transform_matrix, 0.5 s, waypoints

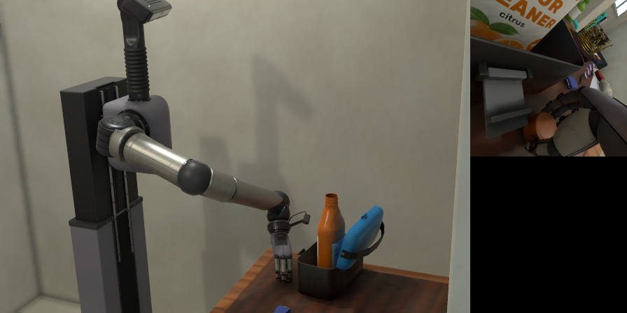R 530 -67 743, 0 0 -100, 44 -90 0, 35, tips 13 15 105, 18 62 105, 3 63 106, -10 57 102. Camera 1109 -1562 1595, -41 86 -30, 91 42 -4
matrix: 0.900 0.436 0.000 0.530 0.436 -0.900 0.001 -0.067 0.000 0.000 -1.000 0.743; gripper: 0.035; thumb: 0.013 0.015 0.105; index: 0.018 0.062 0.105; middle: 0.003 0.063 0.106; ring: -0.010 0.057 0.102

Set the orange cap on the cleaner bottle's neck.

matrix: 0.779 0.627 0.000 0.528 0.627 -0.779 0.004 -0.065 0.002 -0.003 -1.000 0.828; gripper: 0.020; thumb: 0.013 0.019 0.104; index: 0.018 0.060 0.105; middle: 0.003 0.060 0.104; ring: -0.010 0.056 0.102
